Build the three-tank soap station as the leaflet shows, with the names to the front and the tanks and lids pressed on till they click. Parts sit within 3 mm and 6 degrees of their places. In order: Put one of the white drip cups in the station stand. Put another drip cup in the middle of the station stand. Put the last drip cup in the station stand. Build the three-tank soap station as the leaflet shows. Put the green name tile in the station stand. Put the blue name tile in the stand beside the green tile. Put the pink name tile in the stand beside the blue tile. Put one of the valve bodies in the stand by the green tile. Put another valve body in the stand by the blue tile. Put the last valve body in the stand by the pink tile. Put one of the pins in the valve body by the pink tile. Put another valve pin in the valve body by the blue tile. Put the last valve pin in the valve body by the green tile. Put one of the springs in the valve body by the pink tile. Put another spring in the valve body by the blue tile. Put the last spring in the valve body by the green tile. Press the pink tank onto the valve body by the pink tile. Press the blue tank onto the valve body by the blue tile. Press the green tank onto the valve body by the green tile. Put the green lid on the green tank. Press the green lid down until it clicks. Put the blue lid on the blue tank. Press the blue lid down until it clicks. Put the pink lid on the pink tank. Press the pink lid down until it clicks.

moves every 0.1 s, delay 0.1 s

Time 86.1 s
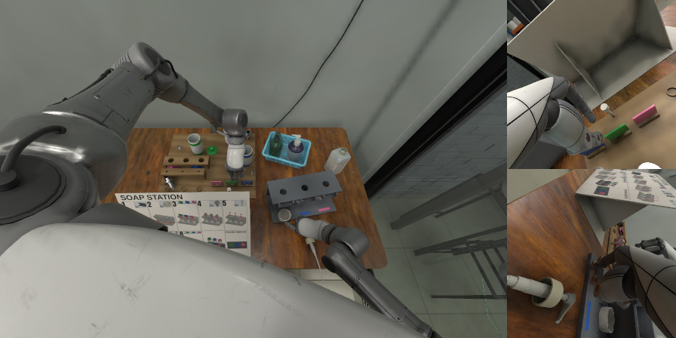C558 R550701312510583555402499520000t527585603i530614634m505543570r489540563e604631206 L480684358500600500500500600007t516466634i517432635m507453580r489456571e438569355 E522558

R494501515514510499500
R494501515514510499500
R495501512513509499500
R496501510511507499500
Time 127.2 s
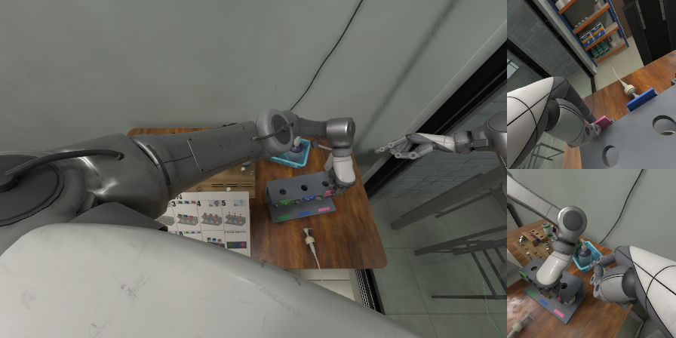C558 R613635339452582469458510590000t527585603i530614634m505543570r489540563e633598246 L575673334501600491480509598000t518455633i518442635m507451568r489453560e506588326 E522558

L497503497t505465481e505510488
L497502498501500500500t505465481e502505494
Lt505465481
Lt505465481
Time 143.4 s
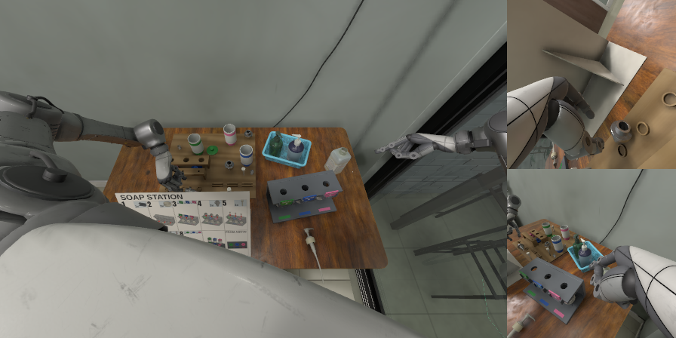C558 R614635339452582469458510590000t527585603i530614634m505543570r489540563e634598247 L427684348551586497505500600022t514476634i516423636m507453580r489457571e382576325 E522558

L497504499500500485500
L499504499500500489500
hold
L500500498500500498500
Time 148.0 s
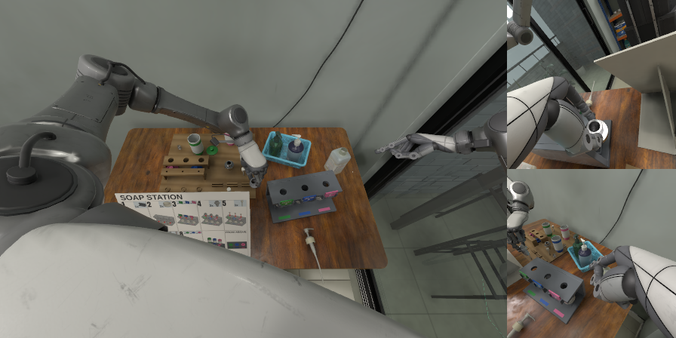C558 R614636338452582469458510590000t527585603i530614634m505543570r489540563e633598246 L504662339503598483436515575011t515469634i517431636m507452567r489453560e416572349 E522558

L549482495494488512500t500487496
L545489495494488512500t501485496i502515496
L538498496493488512500t501483495i503516495
L528509497494488512500t501483496
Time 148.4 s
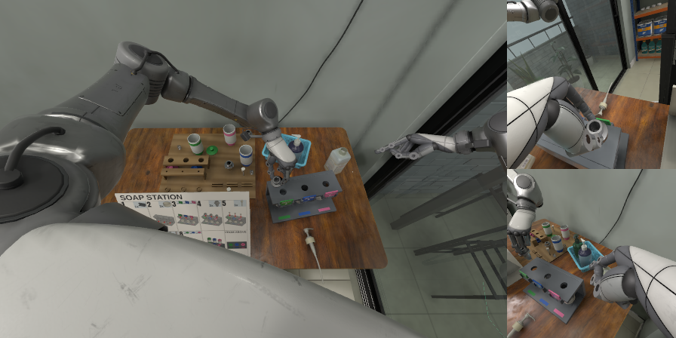C558 R614636338452582469458510590000t527585603i530614634m505543570r489540563e633598246 L523656336489596473422508562012t515469634i517431636m507452567r489453560e436568355 E522558

L517515498495489511500t501485496i502515495
L508517499496492508500t500485496
L502513500498495504500t500486496i501514495
Lt500486496i501514496
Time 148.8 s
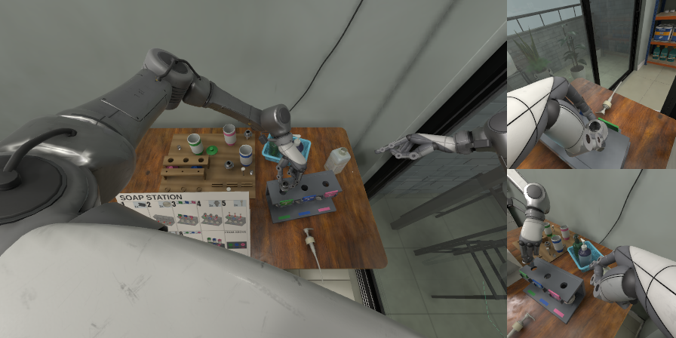C558 R613636338452582469458510590000t527585603i530614634m505543570r489540563e633598246 L530662335479591463413500550012t515469634i517432636m507452567r489453560e448572355 E522558

L498500499500499500500t501485496
Lt501483495i503516495
Lt501484495
Lt501485496i503515495
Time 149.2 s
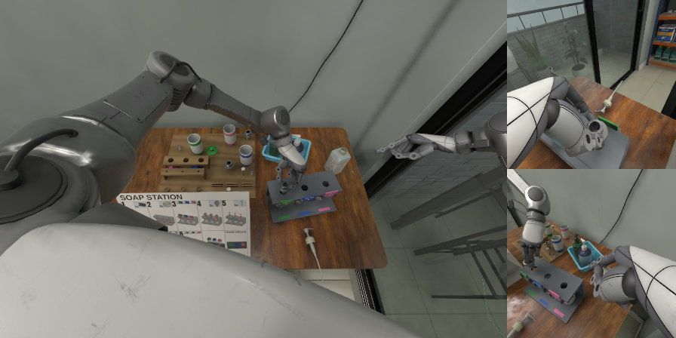C558 R614636338452582469458510590000t527585603i530614634m505543570r489540563e633598246 L530663335479590463413500549011t515469634i517431636m507452567r489453560e449573354 E522558

L499499500t501486496
L498499500t501486496
R498498500 Lt501484495i502516495
Lt501482495i502517495
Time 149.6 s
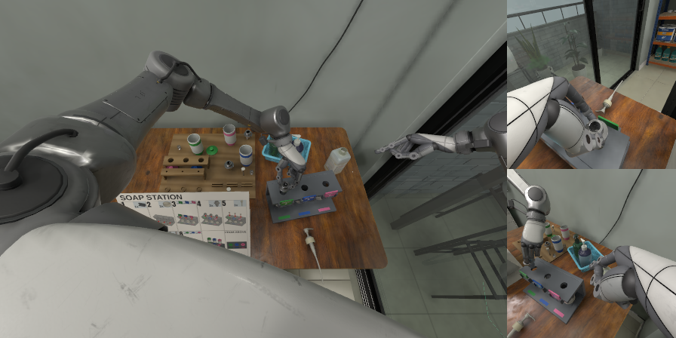C558 R614636338452582469458510590000t527585603i530614634m505543570r489540563e633598246 L530663336479590463413500549012t515470634i517432635m507452567r489453560e449573354 E522558

R498499499 Lt501480494i502518494
Lt501481495
L499500499t501483495i502517494
L499503500499500501500t501484496i502516495
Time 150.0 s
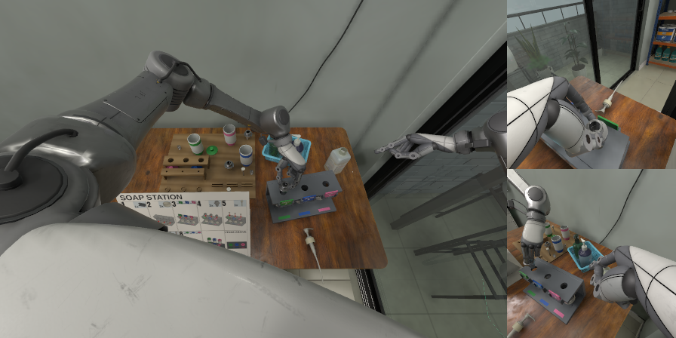C558 R613636338452582469458510590000t527585603i530614634m505543570r489540563e633598246 L529663336479590463413500549011t515469634i517431636m507452567r489453560e449573354 E522558

L500507501498500501500t501484496
L500511500t501485496i502515495
L499514500t501485496
L498515499t501485496i502514496
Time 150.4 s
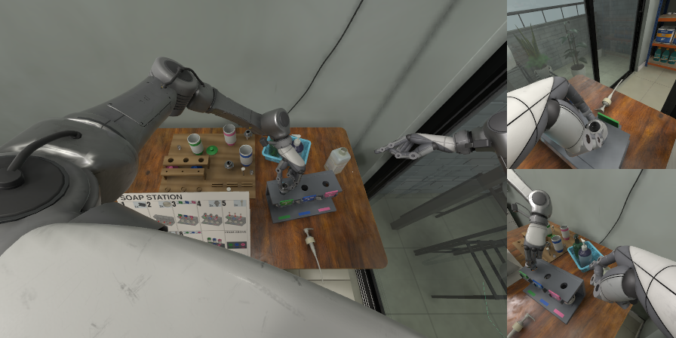C558 R613636338452582469458510590000t527585603i530614634m505543570r489540563e633598246 L530667336478589461413500549012t515470634i516432635m507452567r489453560e450576353 E522558

L499514499t501484496
L499512499t501484496
L499508499t501485496
L498506500t500486496
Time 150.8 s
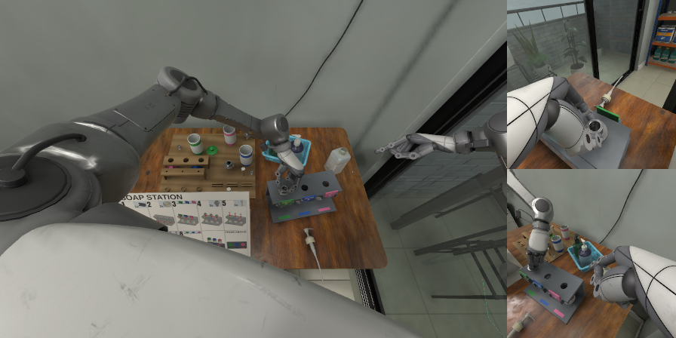C558 R613635338452582469458510590000t527585603i530614634m505543570r489540563e633598246 L530672336478589461413500549011t515469634i516431636m507452567r489453560e452581352 E522558

Lt500487496i502514496
Lt500487496i502513496
Lt500487496
L499499499t500486496
Lt500486496
Lt500486496
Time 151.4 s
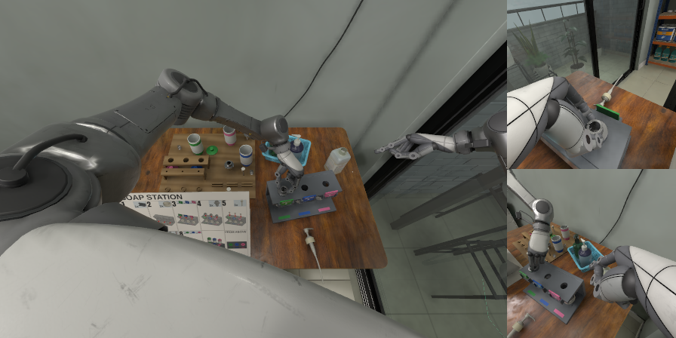C558 R613636339452582469458510590000t527585603i530614634m505543570r489540563e633598246 L530673336478590461413500549012t515470634i516432635m507452567r489453560e452582351 E522558

Lt500486496
Lt500488497i502511497
Lt500495499i501505499
L499500500t500501500i500499500
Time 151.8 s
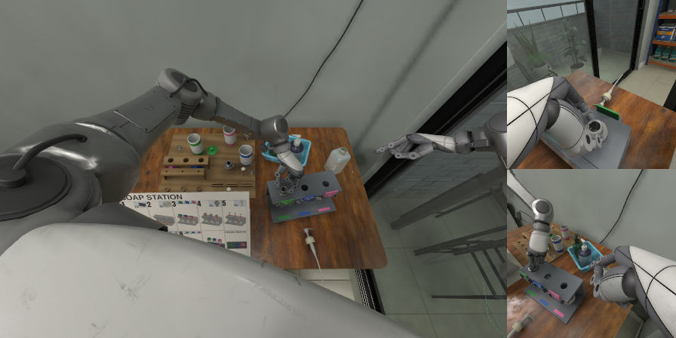C558 R613636338452582469458510590000t527585603i530614634m505543570r489540563e633598246 L530673336478590461413500549012t515470634i517431635m507452567r489453560e452581351 E522558

hold
Lt500501500
Li500499500
Lt500502500i500498500
Lt499506500i500493500m500500502r500501502
Lm500501506r500502505
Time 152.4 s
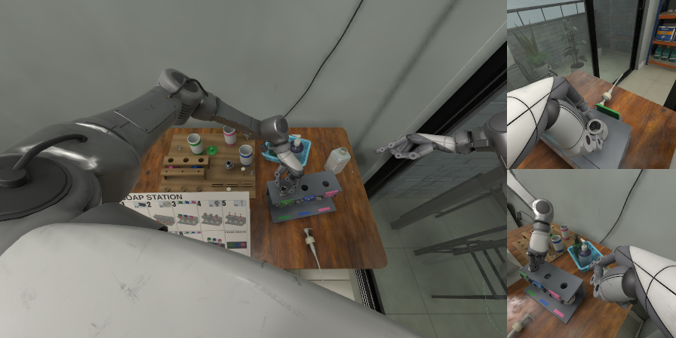C558 R613636338452582469458510590000t527585603i530614634m505543570r489540563e633598246 L530673336478590461413500549015t515472634i517429636m507452567r489453560e452582351 E522558

Lt500503500m500501506r500501506
Lm500500507r500501506
Lt500499500m500500506r500501505
L498497499m500500506r500502504
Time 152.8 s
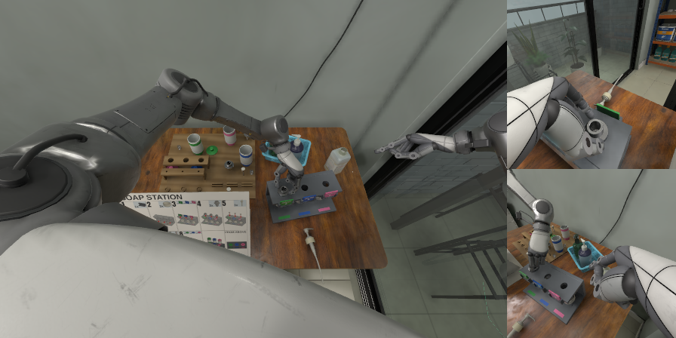C558 R613636338452582469458510590000t527585603i530614634m505543570r489540563e633598246 L530673336478590461413500549023t514477634i517423636m507453574r489455566e452581351 E522558

L498493499m500500502r500501503
L499488499m500500502
L499486499
L499487499
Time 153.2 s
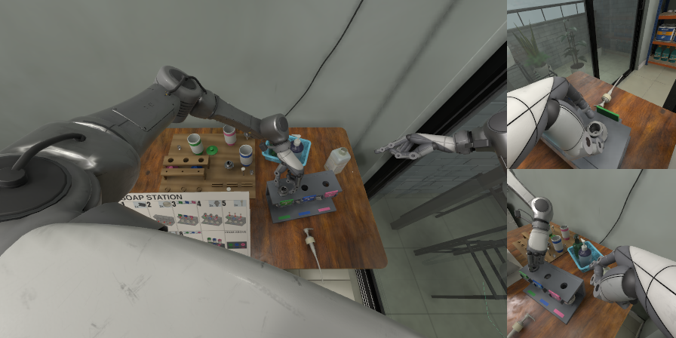C558 R613636338452582469458510590000t527585603i530614634m505543570r489540563e633598246 L530671336478590461413500549022t514476634i517422636m507453579r489457571e451580352 E522558

L499492500
hold
L499499499
hold
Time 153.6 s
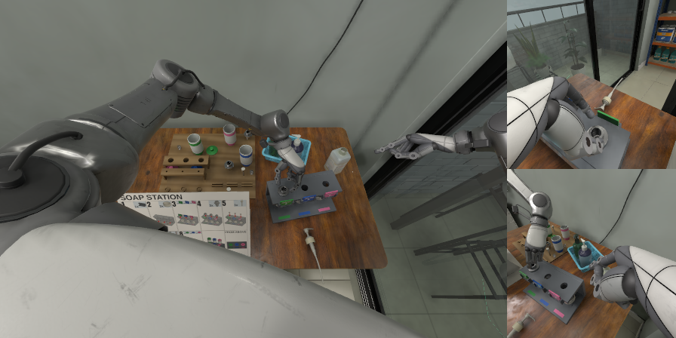C558 R613636338452582469458510590000t527585603i530614634m505543570r489540563e633598246 L530668336478590461413500549022t514476634i517422636m507453580r489456571e451577353 E522558

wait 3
Lt499506502i501492502m499500509
Lt497517502i501480502m498491531
Lt496527500i503472500m498463549
Lt496527497i506477498m498441544
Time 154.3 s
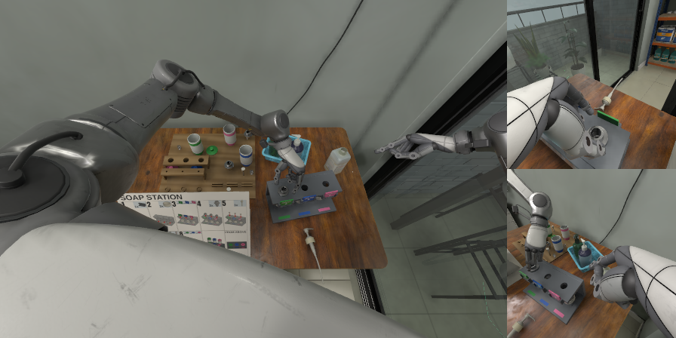C558 R613636338452582469458510590000t527585603i530614634m505543570r489540563e633598246 L530668336478590461413500549041t512487636i517408638m506450601r489456571e451577353 E522558

Lt497519497i507485497m501452524
Li506493498m502470504
Lm502486500
hold
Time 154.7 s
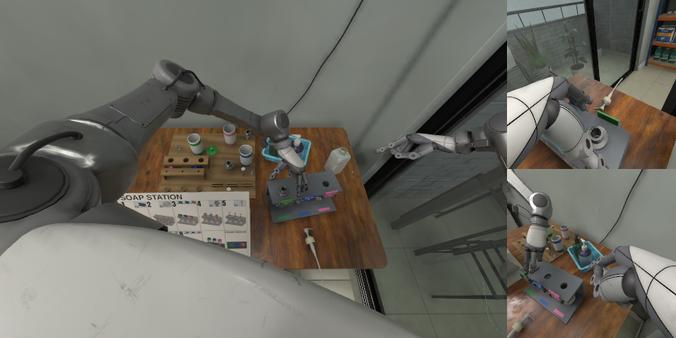C558 R613636338452582469458510590000t527585603i530614634m505543570r489540563e633598246 L530668336478590461413500549101t509510633i525391636m506394635r489456571e451577353 E522558

hold
L492492504503502498500t501495501i500499500m500506500
L483486510506503496500t501492501i500502500m500510500
L471489519507503495500t502489501i500506500m500512500
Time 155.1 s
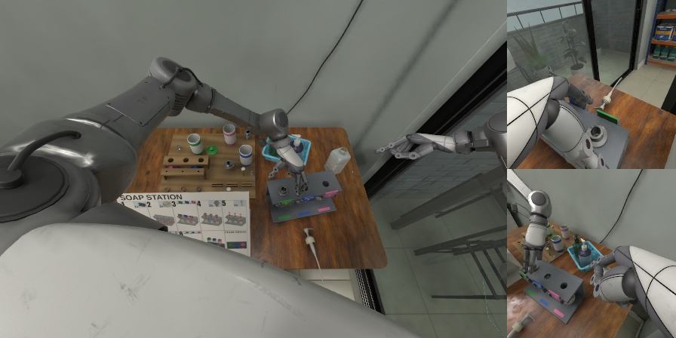C558 R613636338452582469458510590000t527585603i530614634m505543570r489540563e633598246 L528666337479591464414500550100t509508634i525391636m507391635r489456571e449576353 E522558

L461497525507503495500t502489500i500509499m500511500
L456504529506503495500t502490500i500509499m500510500
L456508530506503496500t502491500i500509499m500511500
L457510529507503496500t502491500i500509500m500511500
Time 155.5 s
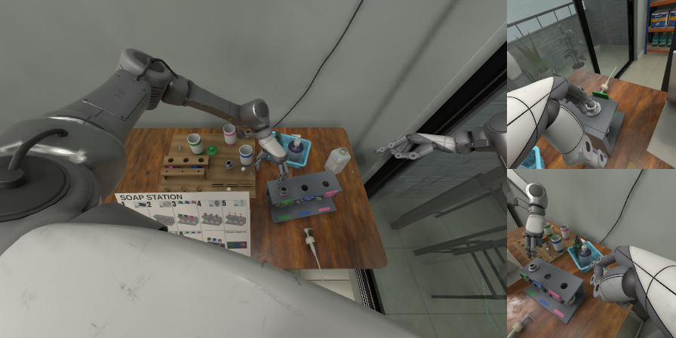C558 R613635338452582469458510590000t527585603i530614634m505543570r489540563e633598246 L513666349485595474416502554074t511494634i525402635m507405635r489456571e436572354 E522558

L458509528507503496500t502490500i500510500m500511500
L457509529507503496500t502490500i500510500m500511500
L458510529507503496500t502490500i500511500m500505500
L458510529507503496500t500501500i501500500m500501500
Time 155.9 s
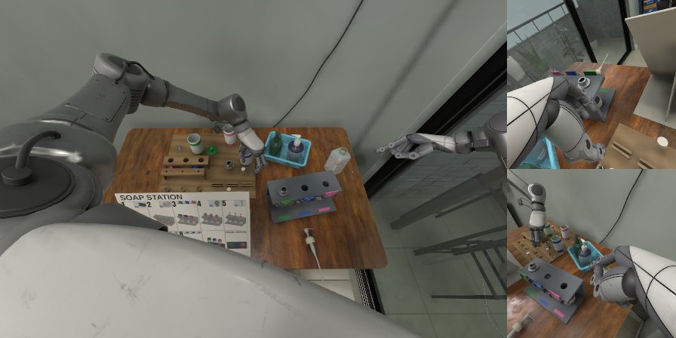C558 R613635338452582469458510590000t527585603i530614634m505543570r489540563e633598246 L495670362490598485418501558049t513483634i525414635m507419635r489456571e423572351 E522558

L459510528506503496500t500492499i500505500m500506499r500500499
L461511527506503497500t500501500i500501500m500502500r500500501
L464512524506502497500t501496500i500505500
L473512517506502497500t500493499i500504499m500503499r499500500
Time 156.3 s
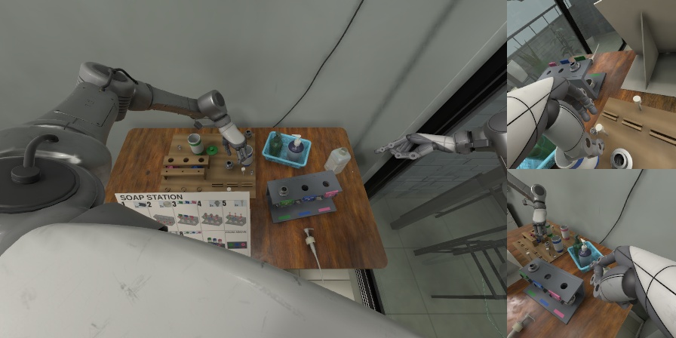C558 R614635338452582469458510590000t527585603i530614634m505543570r489540563e633598246 L478675375496600493421501561041t514478634i525419635m506423635r489456571e415575347 E522558

L483511510506502497500t502479495i499510498m500510497r500500497
L492506504504502498500t500501500i500500501m501500500r500500499
Lt499506501i500498501m500496501r501500501
Lm500493502r500500502
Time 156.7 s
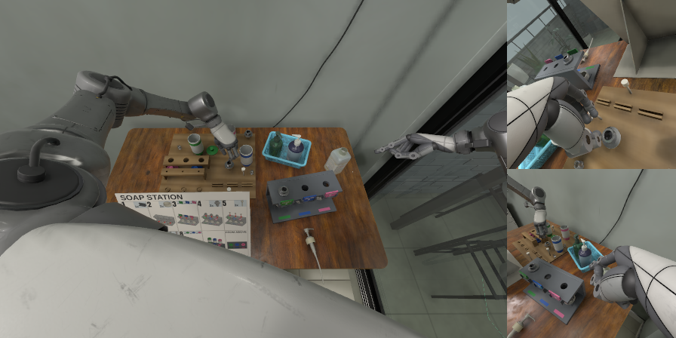C558 R614635338452582469458510590000t527585603i530614634m505543570r489540563e634598246 L472679379500600500423500563027t515469632i525424635m507427634r489457570e412578345 E522558

hold
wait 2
L500499498
R500499498 L501499498
hold
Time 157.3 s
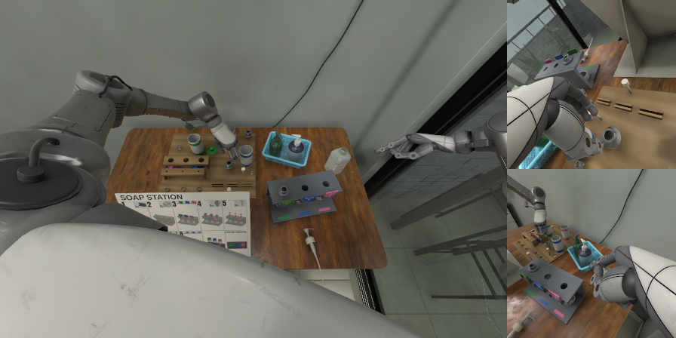C558 R613635338452582469458510590000t527585603i530614634m505543570r489540563e633598246 L472679379500600500423500563038t514476634i525421635m507422635r489456571e412578345 E522558

hold
hold
R500499499 L500511499
L500523499
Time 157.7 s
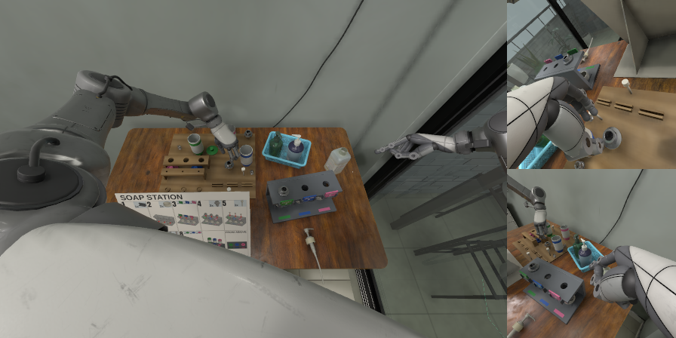C558 R614635338452582469458510590000t527585603i530614634m505543570r489540563e633598246 L473679379500600500423500563038t514476634i525421635m507422635r489456571e412578345 E522558

L500529498
L499527498
L500520498501500500500
L500513498
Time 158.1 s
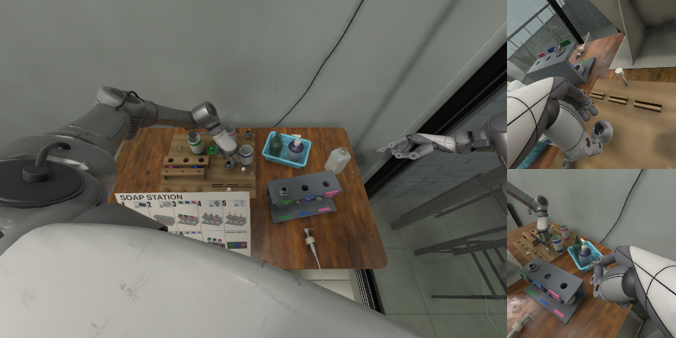C558 R614635338452582469458510590000t527585603i530614634m505543570r489540563e633598246 L472691379500600499423500563038t514476634i525421635m507422635r489456572e418587343 E522558

L500506499
hold
hold
hold
Lt500497500i500504500m500504500
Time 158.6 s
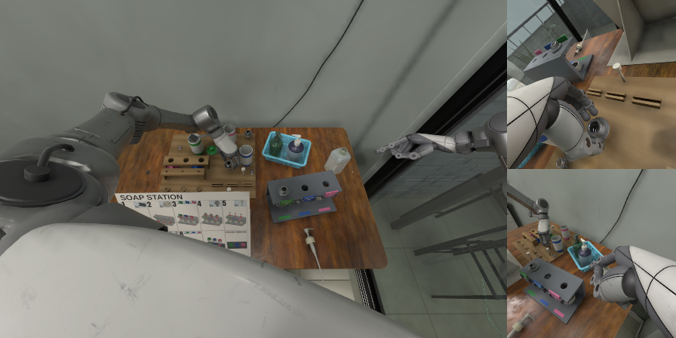C558 R614635338452582469458510590000t527585603i530614634m505543570r489540563e633598246 L473694379500600500423500563038t514476634i525421635m507422635r489456572e420590342 E522558

Lt501494500i500507500m500507500
Lt502490501i500510500m500510500
Lt501496500i500505500m500505500
Lt500497500i500505500m500504500
Lt500495498i500503499m500503499
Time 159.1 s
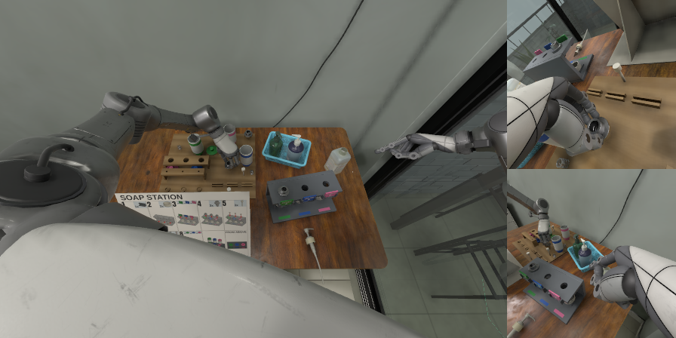C558 R614635338452582469458510590000t527585603i530614634m505543570r489540563e633598246 L473694379500600500423500563023t515470635i525430636m507431636r489456572e420590342 E522558

Lt502482494i499509497m500508496r500500497
Lt503470489i498514495m499513494
L500493498t503470489i498515495m499514494r500500497
L500483498t503471489i497516495r500500497
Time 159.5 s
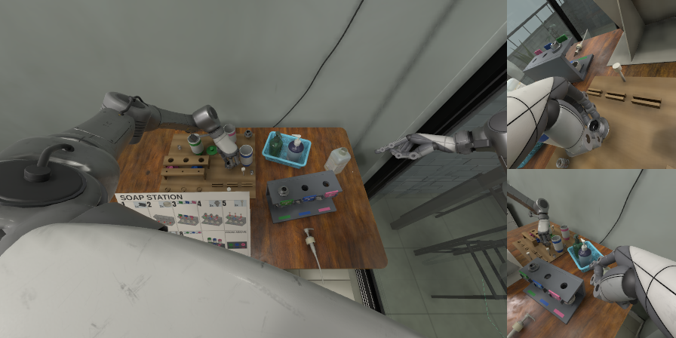C558 R614635338452582469458510590000t527585603i530614634m505543570r489540563e633598246 L473694379500600500423500563019t516467633i526431635m507432635r489456569e420590342 E522558

L503471498500499500500t503472489m500514494r500500497
L509461495500498500500t502473490i497515495m500513495r500500497
L518459489500497500500t502476491i498514495m500512495r500499497
L529463484500497499500t501479493i499513496m500510496r500499497
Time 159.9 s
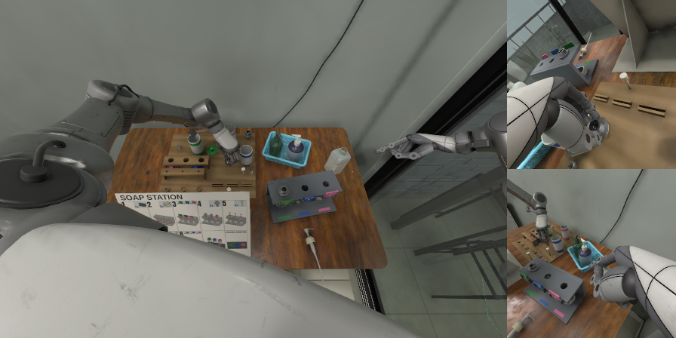C558 R614635338452582469458510590000t527585603i530614634m505543570r489540563e634598246 L474683378500600501422499562019t516467634i525431635m506433635r489456566e414581344 E522558

L538471480499498499500t501481494i499511496m500509496r500499497e507481510
L543479478499498500500t501482495i499510497m500508497r500499497
L544484477499498500500t501484495i498509497
L545486476499498499500t501484495m500507497r500499498
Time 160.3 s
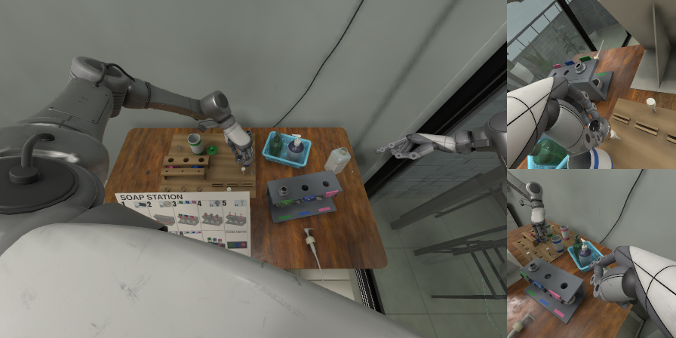C558 R614635338452582469458510590000t527585603i530614634m505543570r489540563e634598246 L489671371500600501419499559019t516468634i526432635m507433635r489455562e414571348 E522558

L544486476500498499500t501484495r500499499
L544486476500498499500t501484495
L544486476500497500500t501482495
L545487476t501482494i498510497m499508497
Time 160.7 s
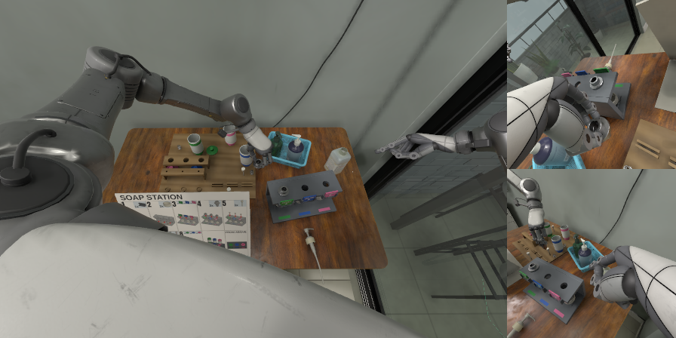C558 R614635338452582469458510590000t527585603i530614634m505543570r489540563e633598246 L508665361500600500418500557019t516468634i526431635m507432635r489454560e423569352 E522558

L545486477500498499500t501481494
L545486476500498499500t501481494
L544486477500497499500t501481494
L543488477t501481494
